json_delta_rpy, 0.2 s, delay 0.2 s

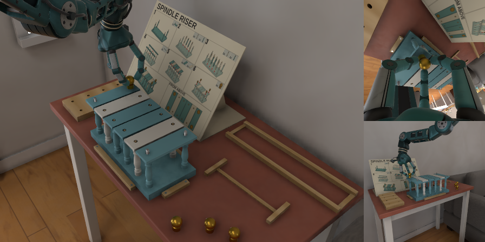R 578 14 167, -10 -36 -93, -26 -89 38, 30, tips 0 -24 152, 21 12 152, -19 11 151. Base. Camera -227 -509 763, 72 32 -62, 41 -91 1

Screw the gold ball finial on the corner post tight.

{"arm": {"position": {"x": -0.3, "y": -1.0, "z": -0.2}, "rotation": {"roll": -0.1, "pitch": 0.4, "yaw": 24.6}, "grip": 0.21, "index": {"index_x": 0.1, "index_y": 0.2, "index_z": 1.1}, "middle": {"middle_x": -1.8, "middle_y": 1.0, "middle_z": 1.0}}}
